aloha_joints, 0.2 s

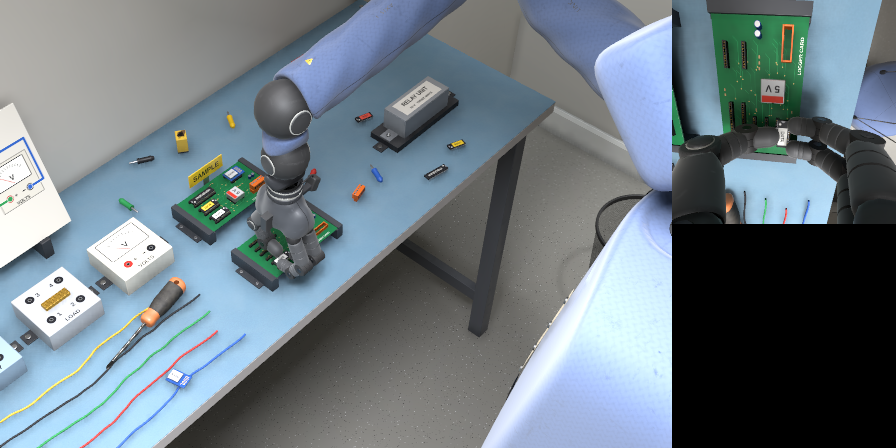R joints 97 26 -113 109 -69 -4 -8, 700 -66 32, 6 0 -100, -100 2 -6, 7, tips 0 -17 157, 15 13 158, -15 13 158. Torso joints 712. Base. Camera -119 744 1373, 44 -51 -74, -75 -66 1
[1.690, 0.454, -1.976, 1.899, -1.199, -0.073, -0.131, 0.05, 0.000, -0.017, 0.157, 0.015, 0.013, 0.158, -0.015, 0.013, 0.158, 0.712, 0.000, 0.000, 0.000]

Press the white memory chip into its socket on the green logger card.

[1.692, 0.453, -1.972, 1.898, -1.205, -0.066, -0.129, 0.00, 0.000, -0.008, 0.154, 0.015, 0.005, 0.157, -0.015, 0.006, 0.157, 0.710, 0.000, 0.000, 0.000]
